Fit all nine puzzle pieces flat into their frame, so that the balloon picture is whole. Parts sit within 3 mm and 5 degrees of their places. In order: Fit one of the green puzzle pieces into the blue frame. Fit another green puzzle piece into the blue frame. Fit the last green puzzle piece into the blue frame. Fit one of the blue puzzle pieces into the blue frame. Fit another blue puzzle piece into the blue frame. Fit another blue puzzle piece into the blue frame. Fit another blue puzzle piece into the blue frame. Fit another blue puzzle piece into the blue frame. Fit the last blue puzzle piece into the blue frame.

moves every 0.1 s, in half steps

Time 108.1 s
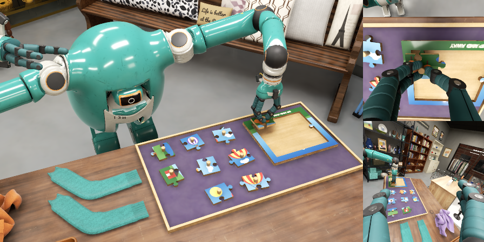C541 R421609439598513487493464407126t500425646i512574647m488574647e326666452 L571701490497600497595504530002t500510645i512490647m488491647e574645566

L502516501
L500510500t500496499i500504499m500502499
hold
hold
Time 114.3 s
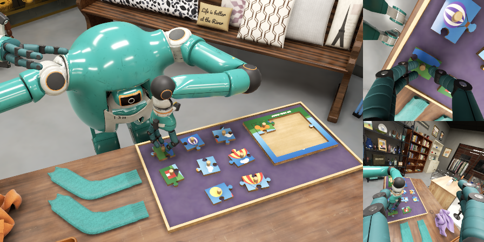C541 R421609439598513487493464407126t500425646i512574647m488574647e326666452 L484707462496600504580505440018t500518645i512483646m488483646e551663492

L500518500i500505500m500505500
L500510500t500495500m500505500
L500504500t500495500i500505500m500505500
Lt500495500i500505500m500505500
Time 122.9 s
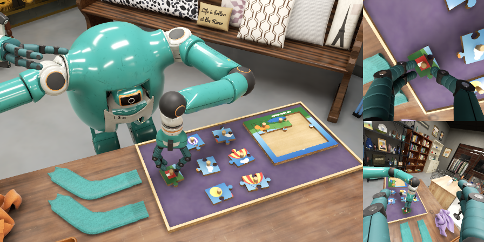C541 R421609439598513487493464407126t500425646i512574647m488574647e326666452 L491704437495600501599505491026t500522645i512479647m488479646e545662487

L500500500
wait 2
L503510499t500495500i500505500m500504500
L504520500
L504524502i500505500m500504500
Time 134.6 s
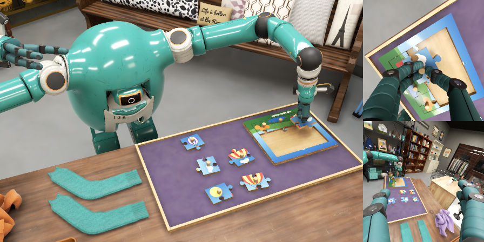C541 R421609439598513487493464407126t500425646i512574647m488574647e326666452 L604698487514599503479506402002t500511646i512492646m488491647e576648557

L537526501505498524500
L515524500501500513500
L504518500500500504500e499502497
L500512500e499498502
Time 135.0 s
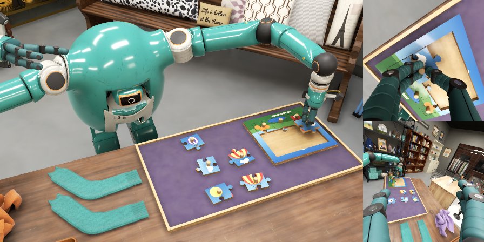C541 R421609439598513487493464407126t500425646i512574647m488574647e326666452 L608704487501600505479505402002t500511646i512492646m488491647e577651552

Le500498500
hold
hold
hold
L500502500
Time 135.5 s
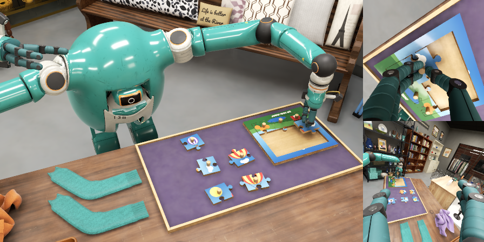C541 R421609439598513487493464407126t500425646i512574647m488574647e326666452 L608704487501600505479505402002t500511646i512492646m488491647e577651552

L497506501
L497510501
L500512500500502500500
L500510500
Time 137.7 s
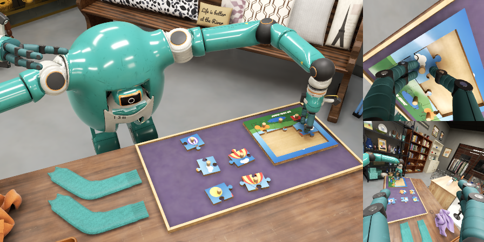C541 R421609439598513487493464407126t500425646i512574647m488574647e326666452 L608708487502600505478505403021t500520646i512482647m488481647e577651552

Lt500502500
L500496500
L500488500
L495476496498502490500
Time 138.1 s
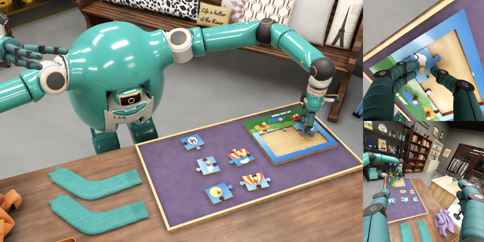C541 R421609439598513487493464407126t500425646i512574647m488574647e326666452 L608707487502600505478505403026t500522646i512479647m488479647e577651552

L489466491495508476500
L469460476495522461500
L447460451495540450500
L429470428499558452500
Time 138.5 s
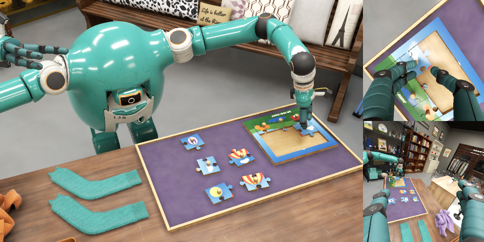C541 R421609439598513487493464407126t500425646i512574647m488574647e326666452 L602699482528596499464510407026t500522646i512479647m488479647e576648556

L416480411504570460500
L409490404510576472500e500508435
L408496401517578481500
L408500399523578488500
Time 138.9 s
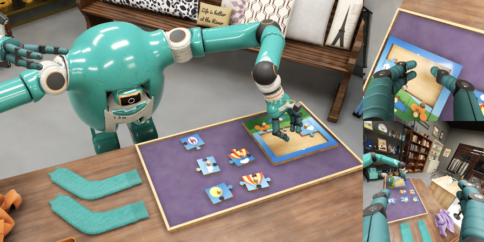C541 R421609439598513487493464407126t500425646i512574647m488574647e326666452 L584696461545588484425528440026t500522646i512479647m488479647e576650542

L410502400523578492500
L412504401525578502500
L414508402535578515500
L423512410539570526500
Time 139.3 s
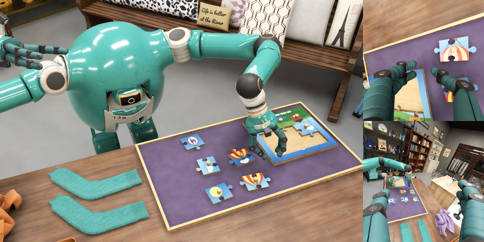C541 R421609439598513487493464407126t500425646i512574647m488574647e326666452 L565697440532593480405532497026t500522646i512479647m488479647e571653521

L439518424538558532500
L463522449532540531500
L482522475521522522500
L495518491510508511500
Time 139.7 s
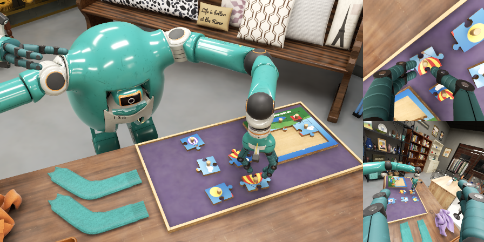C541 R421609439598513487493464407126t500425646i512574647m488574647e326666452 L555701428507600497406508532026t500522646i512479647m488479647e561656503

L498514499
L500510500
hold
hold
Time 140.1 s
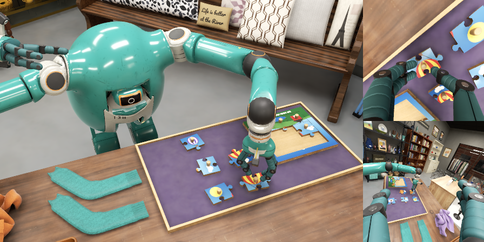C541 R421609439598513487493464407126t500425646i512574647m488574647e326666452 L554703428505600498406506533026t500522646i512479647m488479647e560657502

hold
L498510504499500502500t500494500i500505500m500506500
L497520507
L498526506t500494500i500505500m500506500
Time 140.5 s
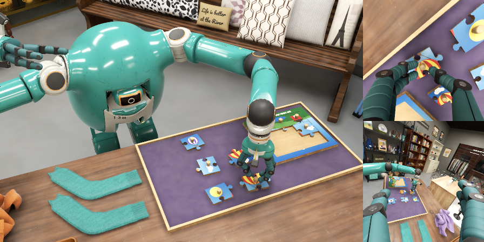C541 R421609439598513487493464407126t500425646i512574647m488574647e326666452 L554706429505600498406505533019t500518646i512482647m488482647e561658503

L499524502t500494500i500505500m500506500
L500518500t500494500i500505500m500506500
L500512500t500494500i500505500m500506500
Lt500494500i500505500m500506500
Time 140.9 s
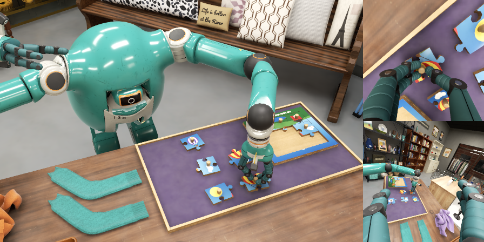C541 R421609439598513487493464407126t500425646i512574647m488574647e326666452 L554710429505600498406505533005t500511646i512488647m488489647e562660504

Lt500494500i500505500m500506500
Lt500498499i500501499m500502499
Lt500495497i500504498m500504497
hold
Lt500494497i500505498m500505498
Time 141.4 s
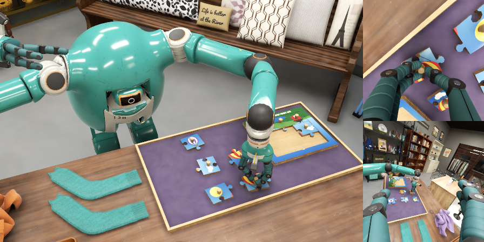C541 R421609439598513487493464407126t500425646i512574647m488574647e326666452 L554710429505600498406505533002t500509646i512489647m488491646e562660504

L500490500t500495498m500504499
L500478500497500497500
L499462502488496486500
L500454509477490477500
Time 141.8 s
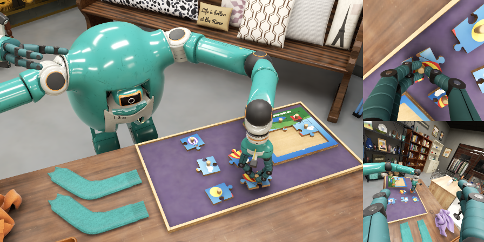C541 R421609439598513487493464407126t500425646i512574647m488574647e326666452 L554705429509599495406510532002t500509645i512489647m488492646e562658505

L505450518465478470500
L512456527460464467500
L520468535459444478500e525480552
L529482543461428494500
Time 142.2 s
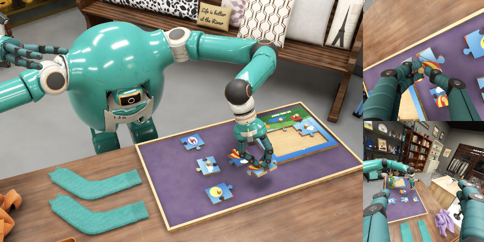C541 R421609439598513487493464407126t500425646i512574647m488574647e326666452 L557696434534590474406535499002t500509645i512489647m488492646e569653516

L537492551465416511500
L541500557469408521500
L544500558469404526500
L544500558467404525500
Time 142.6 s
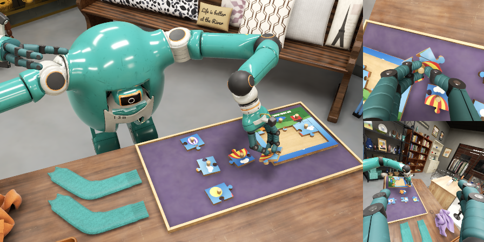C541 R421609439598513487493464407126t500425646i512574647m488574647e326666452 L566695446540589477426517435002t500509645i512489647m488492646e573653526

L544500558468404523500
L544502560468402523500
L544500558466402522500e510488559
L544500558465402520500
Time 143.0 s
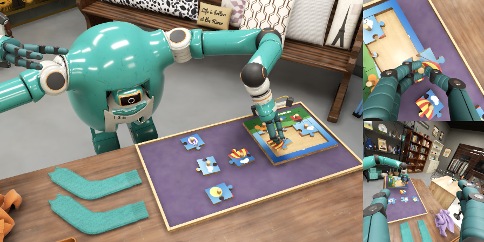C541 R421609439598513487493464407126t500425646i512574647m488574647e326666452 L574695457540590483479491403002t500509645i512489647m488492646e576652538

L544500560466402518500
L543500558466404518500
L545500557466404518500
L543502556471406522500
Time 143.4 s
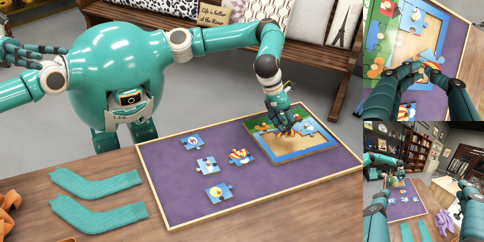C541 R421609439598513487493464407126t500425646i512574647m488574647e326666452 L585695472537592488557467425002t500509645i512489647m488492646e577650551

L539508550482416531500
L536512542493428543500
L529520530503446549500
L520526519508464547500
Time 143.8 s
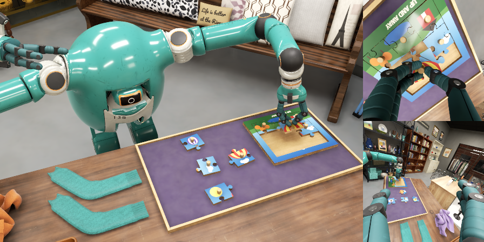C541 R421609439598513487493464407126t500425646i512574647m488574647e326666452 L592698481513599497594486468002t500509645i512489647m488492646e576649556

L511528509509480534500i500505498m500502499
L506526502506492522500
L500520500502498510500
L500512500
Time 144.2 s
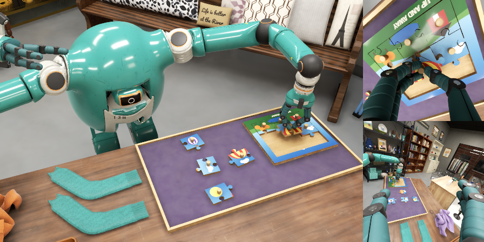C541 R421609439598513487493464407126t500425646i512574647m488574647e326666452 L593703482495600501597505477002t500509645i512489646m488492646e577652553

L500506500
hold
hold
Lm500502500
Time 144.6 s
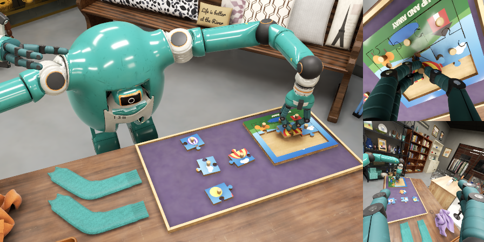C541 R421609439598513487493464407126t500425646i512574647m488574647e326666452 L593704482495600501597505477002t500509645i512489646m488492646e577652553

L500502500t500496499
L502506501500496500500
L503508499499494502500i500504499
L503510499499494502500
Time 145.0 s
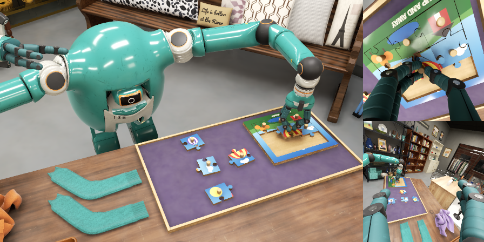C541 R421609439598513487493464407126t500425646i512574647m488574647e326666452 L593705482495600501598505480002t500509646i512489646m488492647e577653553

L500510500
L500510500
L500510500
L500510500
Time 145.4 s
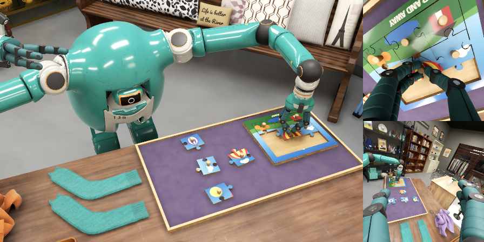C541 R421609439598513487493464407126t500425646i512574647m488574647e326666452 L593707482494600501598506481002t500509646i512489647m488492647e577653553

L500510500
hold
L498502499
Lt500495498i500505498
L500500500
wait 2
Lt500497499i500503499m500501500
Lt500499500i500501500m500501500
Lt500501500i500499500m500499500
Lt500503500i500497500m500497500
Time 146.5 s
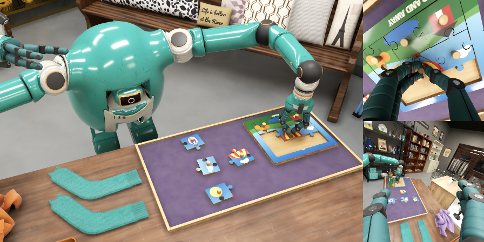C541 R421609439598513487493464407126t500425646i512574647m488574647e326666452 L593708482494600501598506481002t500510646i512489647m488492647e577653553

Lt500504500i500496500m500496500
Lt500507500i500494500m500492500
Lt500513499i500488499m500486499
L500502500t500513499i500492499m500489499
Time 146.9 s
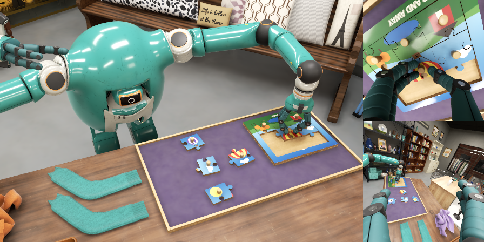C541 R421609439598513487493464407126t500425646i512574647m488574647e326666452 L593708482494600501598506481021t500519646i512480646m488482647e577654553

Lt500511499i500497500m500494500
Lt500505499
L500498500t500502500
L500490500501500498500m500501500
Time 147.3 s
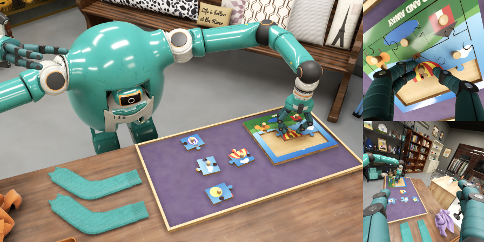C541 R421609439598513487493464407126t500425646i512574647m488574647e326666452 L593708482494600501598506481031t500526645i512479647m488478647e577654553

L496478498499502493500t500497501
L486466496494504480500t500496501
L468460488488506467500
L438458473486512457500
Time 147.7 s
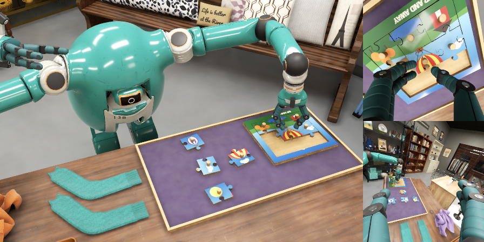C541 R421609439598513487493464407126t500425646i512574647m488574647e326666452 L590702481509600496597491478027t500523646i512479647m488479647e577650557

L411464459484520456500e497482492
L388476447485526465500
L377488442487528479500
L373496441495530491500
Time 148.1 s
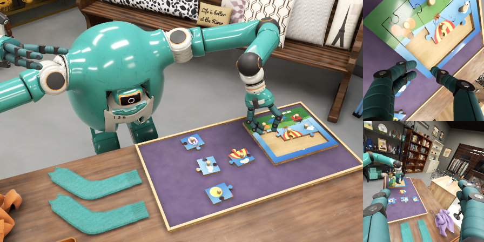C541 R421609439598513487493464407126t500425646i512574647m488574647e326666452 L565696468532593481585463463026t500522646i512479647m488479647e577650550

L376498440498530499500
L377500438501530507500
L378502439506530511500e476516394
L380506439517528521500e465512389
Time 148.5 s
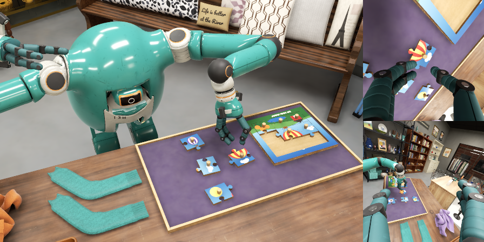C541 R421609439598513487493464407126t500425646i512574647m488574647e326666452 L538696455522595477576469444026t500522646i512479647m488479647e573655527

L392512442529526530500
L412518451534522532500
L439524465534516528500e460510431
L467524481524510519500e475500461
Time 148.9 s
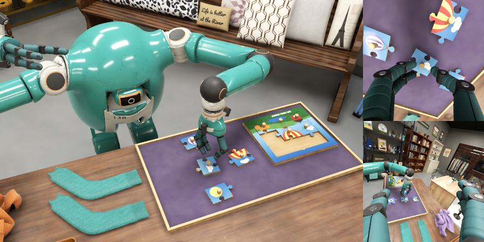C541 R421609439598513487493464407126t500425646i512574647m488574647e326666452 L521700446499600500571500429026t500522646i512479647m488479647e564658507

L488520493512504512500e489500484
L499516497
L501510498
L500506500500498500500
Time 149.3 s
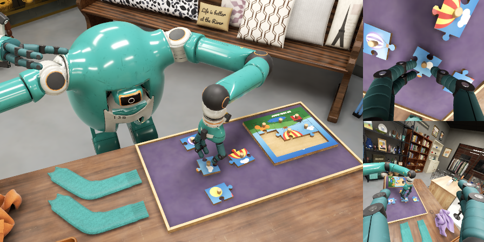C541 R421609439598513487493464407126t500425646i512574647m488574647e326666452 L520703446496600503570505429026t500522646i512479647m488479647e563658505

hold
hold
L502500501
hold
Lt500497500i500503500m500503500
